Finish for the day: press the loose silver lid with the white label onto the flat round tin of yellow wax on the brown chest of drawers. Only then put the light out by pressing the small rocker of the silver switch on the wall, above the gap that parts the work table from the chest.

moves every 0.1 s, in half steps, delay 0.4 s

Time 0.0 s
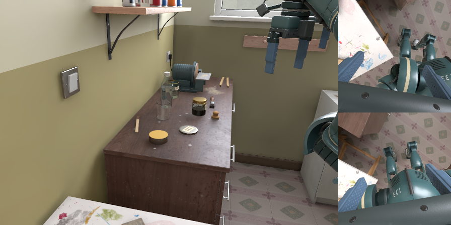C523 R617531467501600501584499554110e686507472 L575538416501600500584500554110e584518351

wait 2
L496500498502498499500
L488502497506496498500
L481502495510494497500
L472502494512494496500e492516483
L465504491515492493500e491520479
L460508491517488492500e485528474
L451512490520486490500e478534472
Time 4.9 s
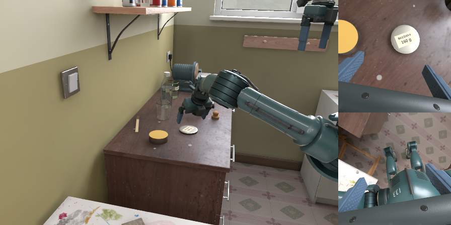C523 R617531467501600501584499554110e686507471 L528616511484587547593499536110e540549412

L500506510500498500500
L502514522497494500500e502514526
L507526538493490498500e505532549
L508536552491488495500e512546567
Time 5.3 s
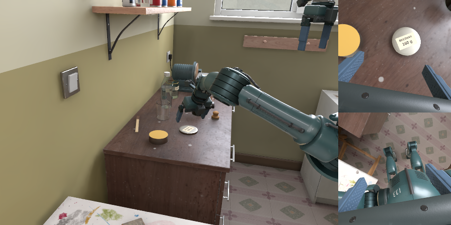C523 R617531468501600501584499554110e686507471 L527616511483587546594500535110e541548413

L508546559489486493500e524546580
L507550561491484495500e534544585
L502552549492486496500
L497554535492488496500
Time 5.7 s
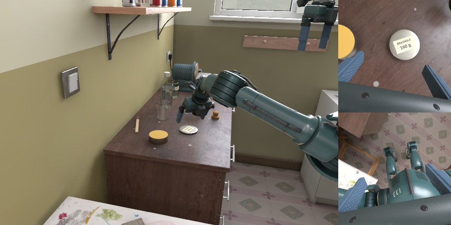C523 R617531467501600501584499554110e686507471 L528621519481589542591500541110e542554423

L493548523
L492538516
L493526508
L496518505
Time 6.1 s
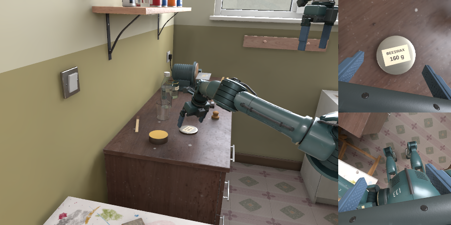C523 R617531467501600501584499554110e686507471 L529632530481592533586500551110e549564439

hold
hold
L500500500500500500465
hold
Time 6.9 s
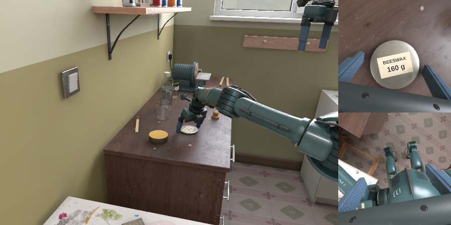C523 R617531468501600501584499554110e686507471 L528639532481593533586500551100e551570442

hold
L498500501
hold
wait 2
L500490500500498500500
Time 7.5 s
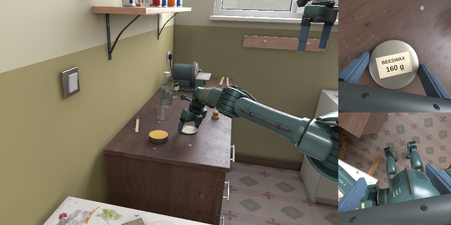C523 R617531467501600501584499554110e686507471 L528639532481593533586500551091e551570442

L498474497500496500500
L490452490500488500500
L476438483500480500500
L453442466500476500500
L434456450500472500500
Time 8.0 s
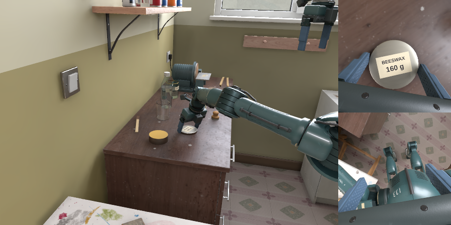C523 R617531468501600500584499554110e686507471 L527638532481593532586500552091e551569442

L421476440499470498500
L415490437499470498500
L419502439500472500500
L425506442500474503500
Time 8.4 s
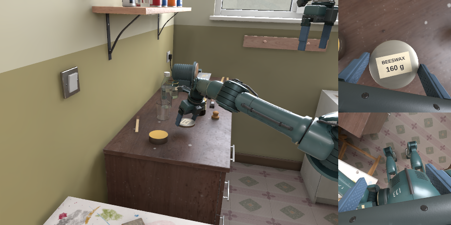C523 R617531468501600500584499554110e686507471 L522627528477592530578500562091e550563439

L438510452498478501500
L451514462500482500500
L471518479500490500500
L484516489
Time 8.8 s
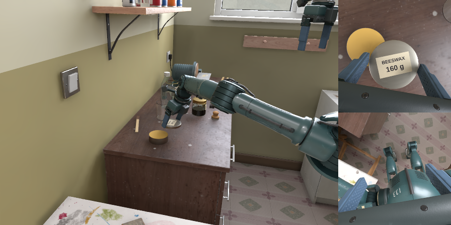C523 R617531467501600500584499554110e686507471 L502624514470593523561499579091e543562430

L495510496
hold
hold
hold
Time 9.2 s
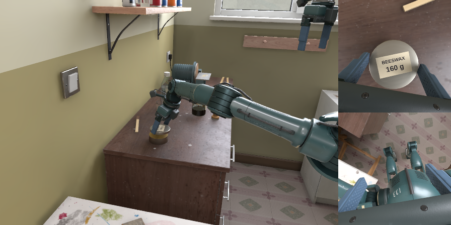C523 R617531467501600501584499554110e686507471 L493627507468593520552500585091e542565428

hold
L498506504
L496510508
L496514508500498500500
L498514504
L500514500
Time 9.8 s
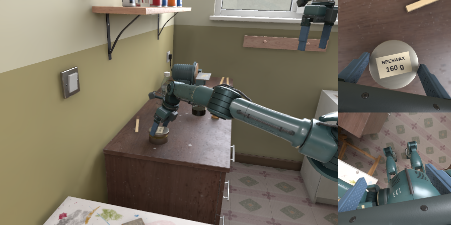C523 R617531467501600501584499554110e686507471 L493628507468593520552500585091e542565429

L500512500
L499510498
L500510500
L500510500
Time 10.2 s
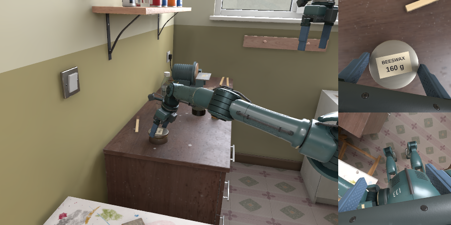C523 R617531467501600501584499554110e686507471 L492631508468593519551500586091e543568431

L500508500500500500510
L500506500
L500500500
hold
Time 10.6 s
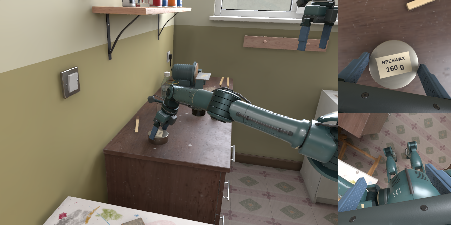C523 R617531467501600501584499554110e686507471 L492633508468593519551500586091e542568431

L500496500
hold
hold
L498492501
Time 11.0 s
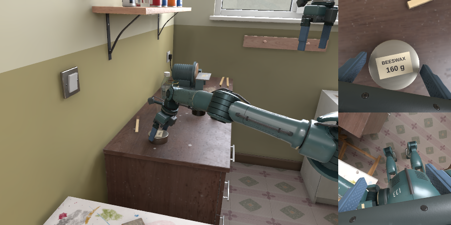C523 R617531468501600501584499554110e686507471 L492634508468593519552500586101e542569431

L497484502
L495482504
L494486502
hold
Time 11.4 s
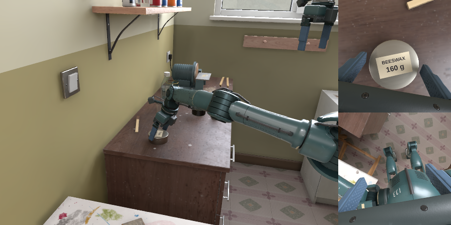C523 R617531467501600501584499554110e686507471 L492633508468593519551500586101e543569431

hold
L500500500
L500500500500500500460
L500500500500500500460
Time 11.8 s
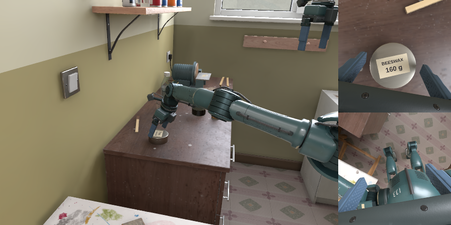C523 R617531468501600501584499554110e686507471 L491630508468593519552500586101e543568432

L500500500500500500460
L500500500500500500462
hold
hold
hold
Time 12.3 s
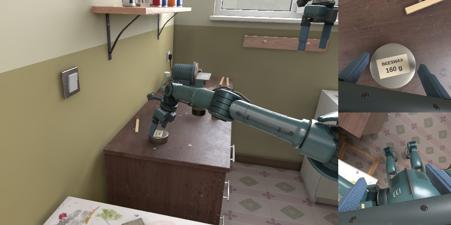C523 R617531467501600501584499554110e686507471 L491630508468593519552500586083e543568432

hold
L500502500
L500508500
L500514500
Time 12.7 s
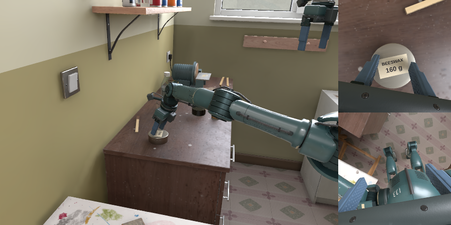C523 R617531467501600501584499554110e686507471 L491630508468593519552500586054e543568432

L499520498
L499524498
L500532497
L500542497
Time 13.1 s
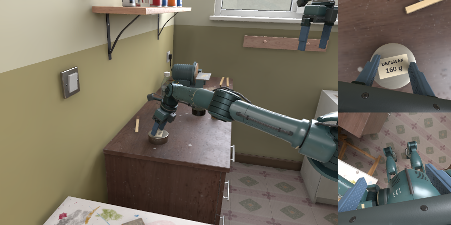C523 R617531467501600501584499554110e686507471 L491631509468593519552500586054e543569432

L499548496
L499552496
L499556496
L499558496
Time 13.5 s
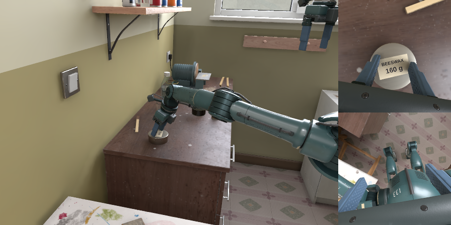C523 R618531467500600501584499554110e686506471 L491632508467592521551500586054e543569431

hold
hold
L498546497
L499532498
L499514498
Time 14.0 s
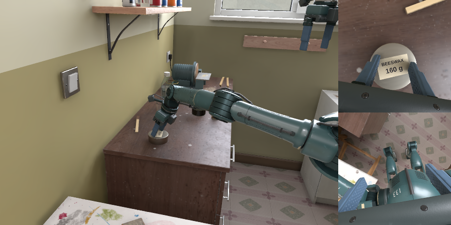C523 R618531467500600501584500554110e686507472 L491632508466591521551500586054e543569431

L500492500
L499466498
L496438495502500503500
L488416484507498512500
L479408473510494520460
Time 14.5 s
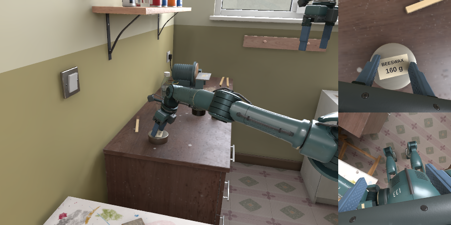C523 R617531467501600501584499554110e686507471 L491632508467593519551500586054e543569432

L472404461511492524460e481452426
L469410451511494527460
L462418441511494527460e481474414
L457426432512494526467e481484414
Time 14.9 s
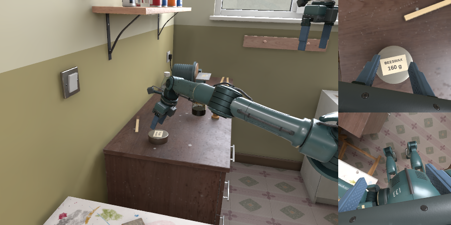C523 R617531468501600500584499554110e686507471 L490620507464591521551501586054e542563428

L456434428511492524500
L454438424510492525500e489500417
L453440423510494525500e487516419
L451440421511494527500
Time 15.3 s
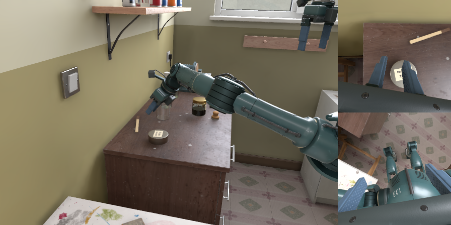C523 R617531468501600500584499554110e686507471 L483600497446580527547502588024e538554411

L453440420512492526500
L454440422512492526500
L451440421511494527500
L450440422510494525500
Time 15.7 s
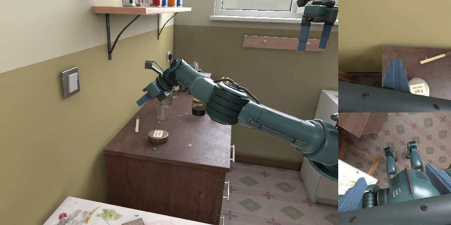C523 R617531468501600500584499554110e686506472 L472584478429563530541503591000e535555388

L444440425511492524500
L436442431512492526500
L429450444511494527500
L422458455510494525500
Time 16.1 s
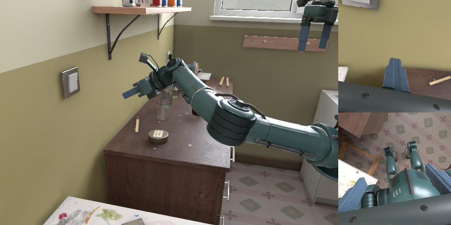C523 R617531468501600500584499554110e686506472 L463572463418547532537502593000e535559376

L426470474508494519500
L440482491505496514500e497484525
L457490500
L474496502
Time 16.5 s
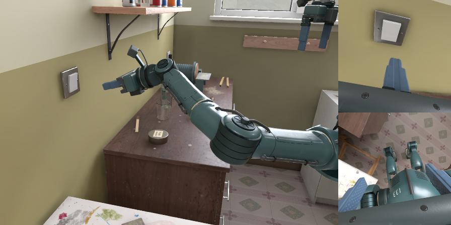C523 R617531467501600500584499554110e686506472 L447559448408525530532501595000e536564369

L487500503
hold
hold
hold
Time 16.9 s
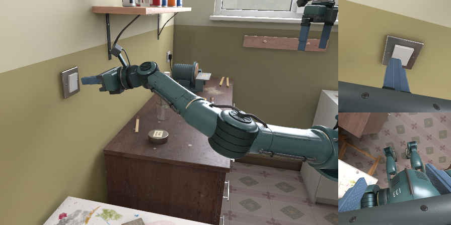C523 R617531468501600501584499554110e686506471 L435555445406517529529500596000e535561374

L496502508
L491504517
L485504527
L481502528
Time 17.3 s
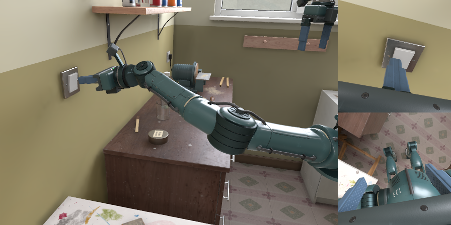C523 R617531467501600501584499554110e686506471 L434555446406517529530500596000e535561374

L479500522
L480500513
L485502507
L488500501
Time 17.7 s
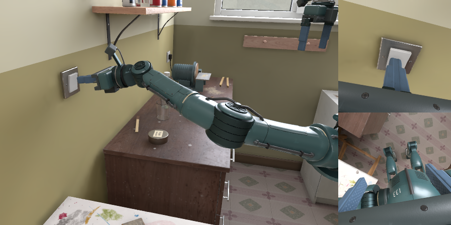C523 R617531467501600501584499554110e686506471 L431556451406517529529500596000e534559381

L491500502
L491500502
L491500502
L494500502
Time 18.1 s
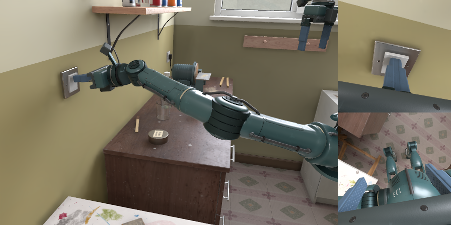C523 R617531467501600501584499554110e686506471 L428556453406517529529500596000e534558385

L494500502
hold
hold
L502500499
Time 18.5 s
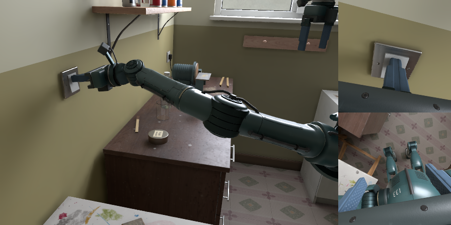C523 R617531467500600501584499554110e686507471 L426556453406518529529500596000e534558388

L512500496500500500540
L531502491500500500540
L547500486500500500540
L561500481500500500540
L570500479500500500540
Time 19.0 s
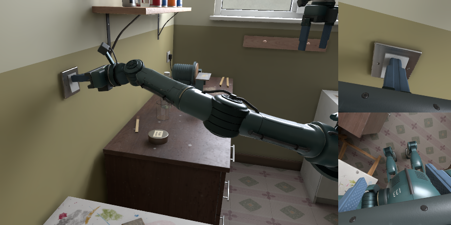C523 R617531468501600500584499554110e686506471 L427556453406518529529500596000e534558386

L570500479500500500540
L565500480500500500540
L553500484500500500540
L541502488500500500540
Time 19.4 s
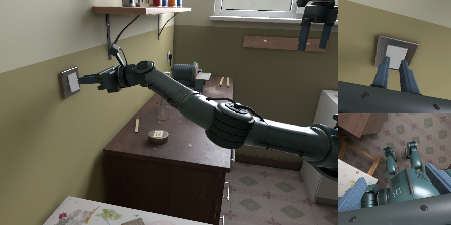C523 R617531468501600500584499554110e686506472 L436556450406518529529500596024e535560376

L529500492500500500540
L519500495500500500540
hold
hold
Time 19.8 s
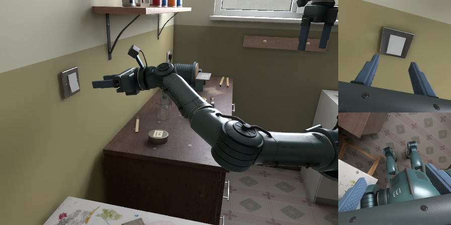C523 R617531467501600500584499554110e686506472 L451556445406517529529500596065e537567364

L500500500
hold
hold
hold
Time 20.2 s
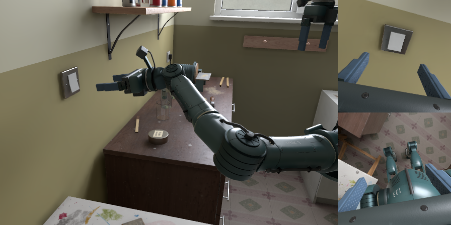C523 R617531467501600500584499554110e686506471 L454556444406517529529500596096e537568363

hold
hold
hold
hold
